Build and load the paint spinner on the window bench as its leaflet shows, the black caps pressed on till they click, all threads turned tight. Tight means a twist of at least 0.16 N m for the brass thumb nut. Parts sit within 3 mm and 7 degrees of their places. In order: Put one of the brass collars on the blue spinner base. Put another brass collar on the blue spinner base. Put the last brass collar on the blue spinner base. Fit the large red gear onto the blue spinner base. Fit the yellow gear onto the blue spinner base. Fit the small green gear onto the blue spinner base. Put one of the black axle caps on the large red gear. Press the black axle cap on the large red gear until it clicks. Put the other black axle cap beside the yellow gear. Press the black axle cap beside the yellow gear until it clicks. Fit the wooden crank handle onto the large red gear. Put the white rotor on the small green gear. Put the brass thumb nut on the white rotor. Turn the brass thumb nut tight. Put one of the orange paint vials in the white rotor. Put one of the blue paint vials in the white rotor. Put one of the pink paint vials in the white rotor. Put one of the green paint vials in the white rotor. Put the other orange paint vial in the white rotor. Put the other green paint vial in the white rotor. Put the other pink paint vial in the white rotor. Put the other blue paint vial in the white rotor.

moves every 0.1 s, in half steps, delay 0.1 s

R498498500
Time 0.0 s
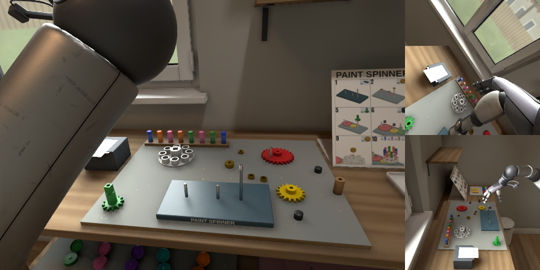C525 R446523389500600500501500600081t513490603i518589604m503590605r489590602e487499305

B501496505
B503486519
R500500500 B506474537
B509463552
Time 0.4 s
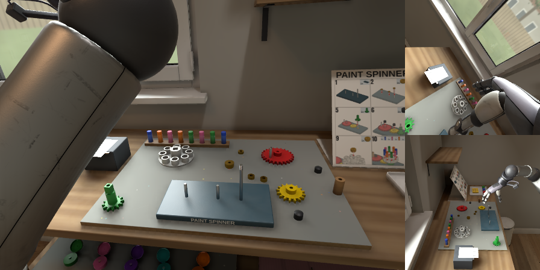C525 R444522391500600500497500600081t513490603i518589604m503590605r489590602e488499308

B511456560
B512454563
B512457561
B510464552
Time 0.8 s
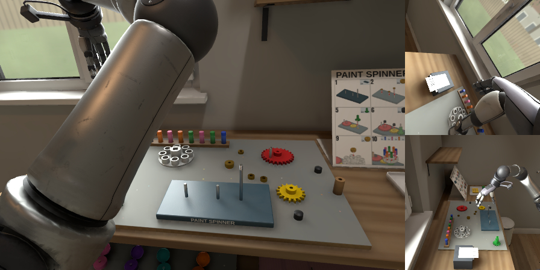C525 R440523401500600500479500598081t513490603i518589604m503590605r489590602e496499326

B506474537
B503487518
hold
hold
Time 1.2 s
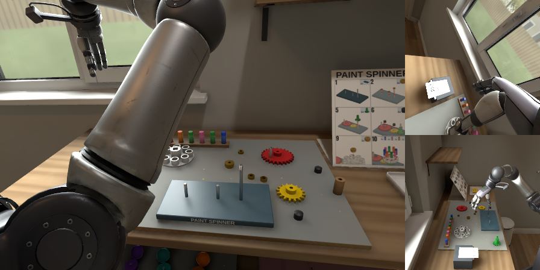C525 R436523407500600500470500596081t513490603i518589604m503590605r489590602e499499339

hold
hold
hold
hold
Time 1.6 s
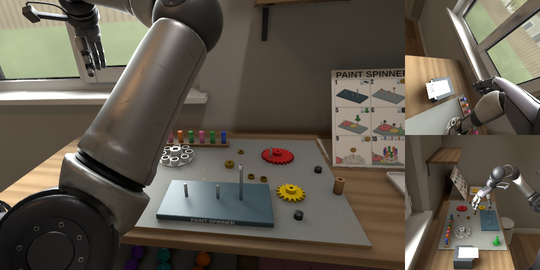C525 R435523407500600500471500596081t513490603i518589604m503590605r489590602e499499339

hold
hold
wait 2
Rm500498500
Ri498500500m500483498r500489501
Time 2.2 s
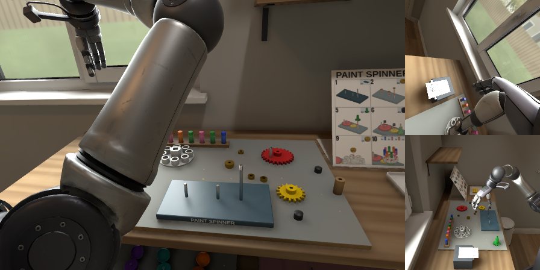C525 R435523407500600500471500596081t513490603i518589604m503590605r489590602e499499339

Ri496500500m500460486r500467495
Ri496500500m501452466r501448473
Ri497500500m502466461r502456458
Rm502486471r502478459
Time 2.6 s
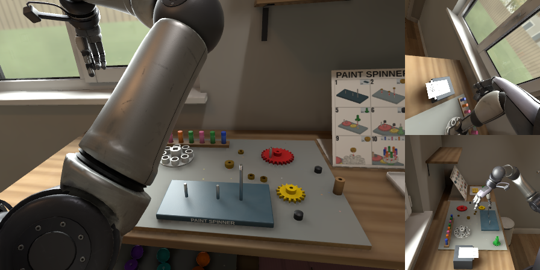C525 R435523407500600500471500596073t513490603i515589604m503561599r489567601e499499339

Rm501497487
Rr500500492
Rr500500498
R498500500
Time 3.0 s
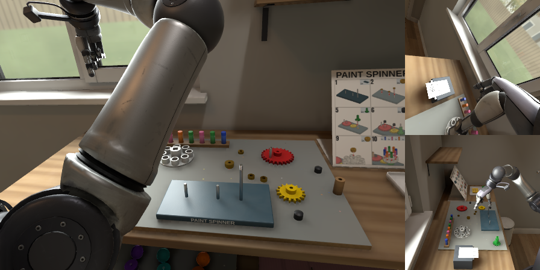C525 R435523407500600500471500596061t513489603i513589604m505537563r492534557e499499339

R498506508502504500500
R497518520501508502500
R499532537503512505500e490500506
R500546556504518507500e485498509
R505560571508522510500e481498510
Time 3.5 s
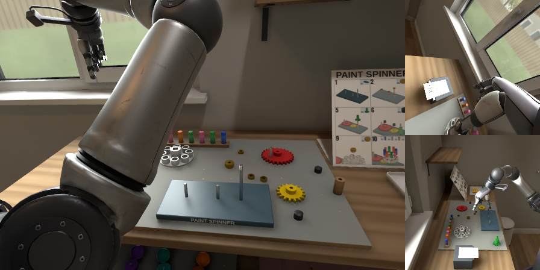C525 R435525409499600501474499596061t513489603i513589604m505537563r492534556e498500340

R512574583510526511500e478498515
R522586594513530514500e475500516
R536596602515532514500e470502519
R552604606519532513500e468502521
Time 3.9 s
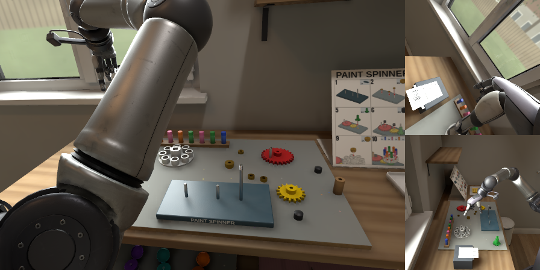C525 R437536422494600505487494599061t513489603i513589604m505537563r492534556e495499342

R568606606522530512500e466504520
R586604600524528512500e464504522
R605600590526522511500e462504521
R621592578525516508500e462504519
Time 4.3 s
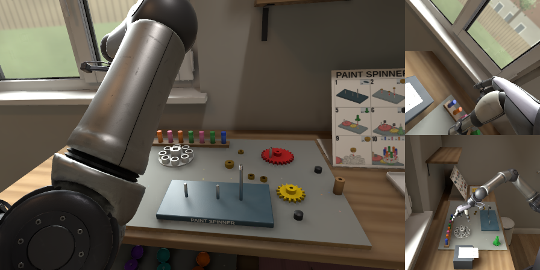C525 R446552439488598517505483598061t513489603i513589604m505537563r492534556e490500346

R636582559522510503500e462506519
R648572541517504496500e462508519
R660562520513498489500e464510520
R669550501507492481500e466512520
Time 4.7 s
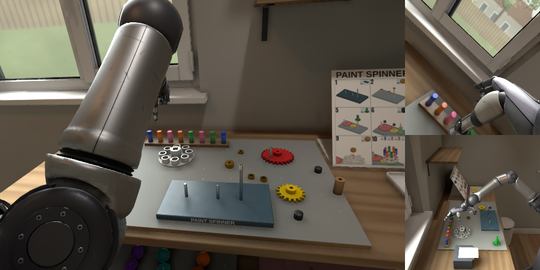C525 R467567451487595530513472595061t513489603i513589604m505537563r492534556e484501349

R673534484500488477500e470514519
R669520466494486476500e473514518
R659506451487488476500e475514516
R644494437482490481500e476512513
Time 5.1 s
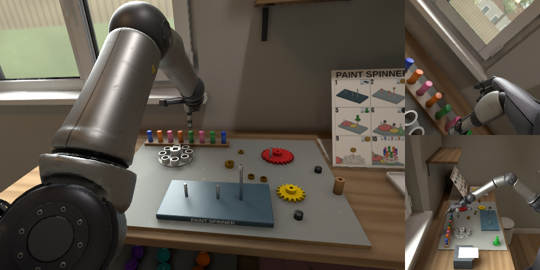C525 R494574450496595531504469595061t513489603i513589604m505537563r492534556e480503352

R625480428479492486500e479510511
R608470424477496492500e479508509
R590464422474500498500e479508509
R573460423473504501500e482508508
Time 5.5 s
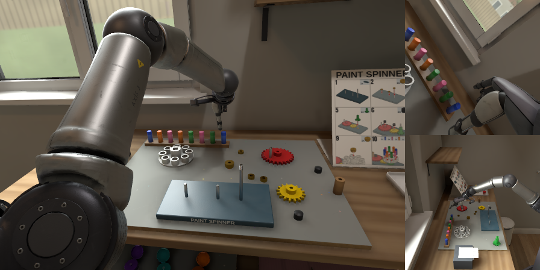C525 R515573439502598521497479598061t513489603i513589604m505537563r492534556e476505354

R557458428475506502500e482506506
R545458435477508502500e484504504
R533462444481508503500e487504503
R524466454485508502500e491504504
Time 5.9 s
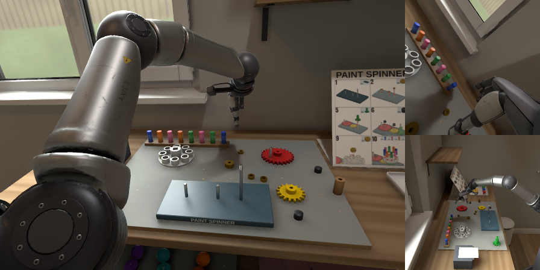C525 R526567428501600508499492600061t513489603i513589604m505537563r492534556e473505355

R515476467489506503500e493504502
R507484479
hold
R499496496498500500500
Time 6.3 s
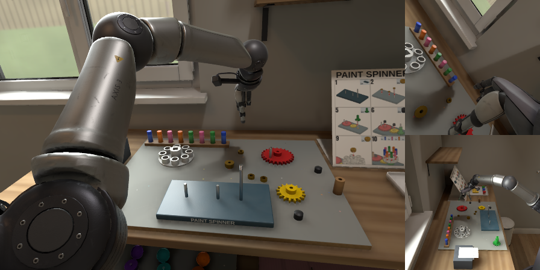C525 R529563421500600501503499600061t513489603i513589604m505537563r492534556e472506355

hold
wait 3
R499496498
R497496495
hold
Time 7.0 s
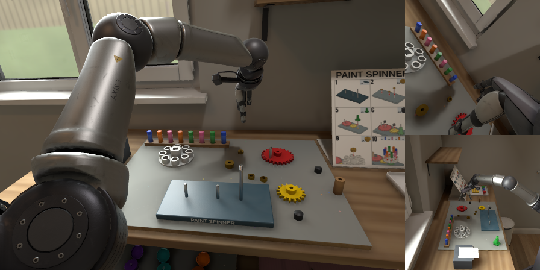C525 R529562421500600500503500600061t513489603i513589604m505537563r492534556e472506355

hold
R499496498
hold
hold
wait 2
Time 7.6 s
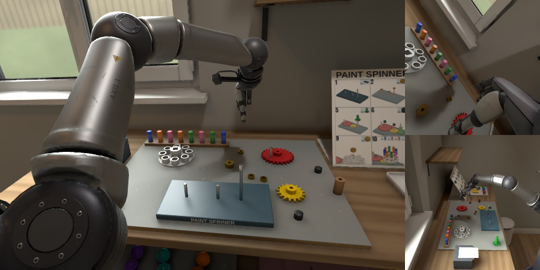C525 R529562421500600500503500600061t513489603i513589604m505537563r492534556e472506355

hold
R504512507501504511500t500508501i500493501
R510528517501510519500t500511498i500489497
R516552527503516530500t500511495i500486491
R521568532504518534500t500512488i500487486
R522584536505520538500t500511488i500490490
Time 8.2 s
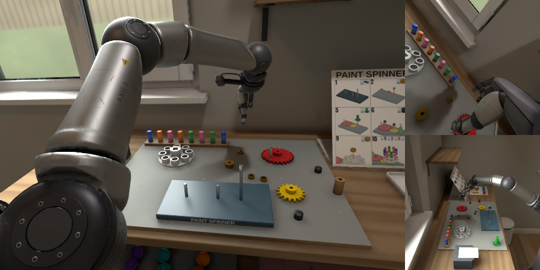C525 R530564422494600500506500600047t513498604i513579604m505537563r492534556e476508356

R522594536505520538500t500511491i500490495
R522604536505518536500t501508497i499500500
R521606532506518533500t500506498i501494498m500500499r500500499
R518600525508514527500t500503500i500496500
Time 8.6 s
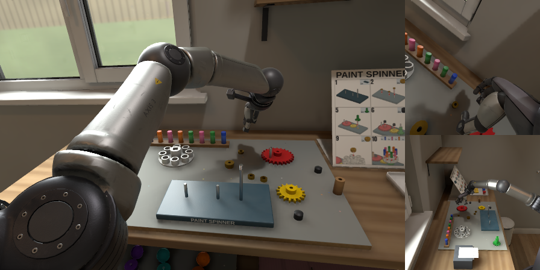C525 R533580429472596505517500598025t513513591i513565592m505537563r492534556e487519359

R514590520507512520500t500503499i501494498
R509574513t501510498i502490497m500500498r500500498
R504558507502504507500t500501500i500499500m500500501r500500501
R501536502t501504499i501495499m500500499r500500499
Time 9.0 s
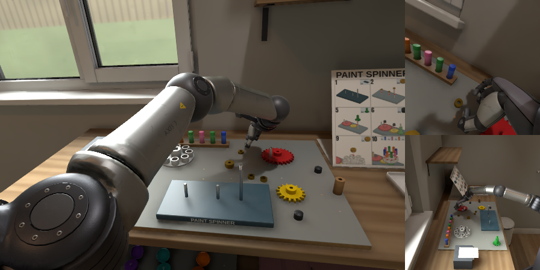C525 R535595433460591510524500597017t513518590i514559590m505537562r492534555e496532360

Rt500496501i499505502m500500501r500500501
hold
hold
hold
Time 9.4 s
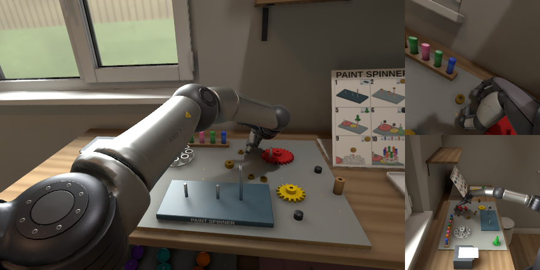C525 R536600434459591510525500597017t514519590i514559591m505537562r492534555e497536360

hold
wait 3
R484506504
R473516510
R468526513
